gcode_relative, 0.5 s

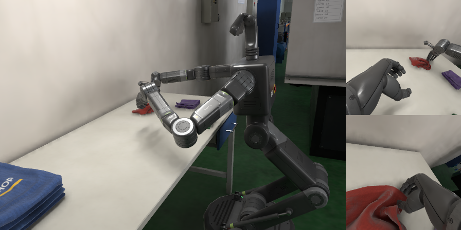R 730 -232 820, 0 0 -100, 59 -80 0, 26, tips 15 26 124, 21 67 126, 4 67 126, -13 68 121, -27 70 109. L 527 153 961, -6 -77 -64, -100 8 0, 46, tips 15 -16 124, 21 -77 125, 4 -78 125, -13 -78 122, -28 -80 109. Base. Camera -205 1444 1405, 40 -85 -33, -91 -41 -3

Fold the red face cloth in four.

T1 G91 G1 X-0.8 Y0.0 Z-5.6
T2 G91 G1 X0.0 Y0.0 Z0.0 A0.0 B0.0 C0.0 S45.6
